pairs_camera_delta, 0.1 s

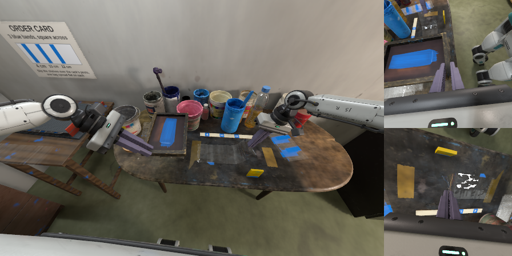R 280 75 602, -27 65 72, -96 -23 -15, 2. L -160 82 467, 67 52 53, -2 73 -68, 14. Base. Head 6 47. Camera 591, 0 -68 -73

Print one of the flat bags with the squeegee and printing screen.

R: position x=+34 y=+25 z=+23 rotation rx=+0.0 ry=+4.8 rz=-4.4 grip=-2 | L: position x=+0 y=+0 z=+0 rotation rx=+0.2 ry=+0.1 rz=-0.1 grip=-14 | base forward=+0 left=+0 turn_left=+0.0 | head pan=+0.2 tilt=-0.1
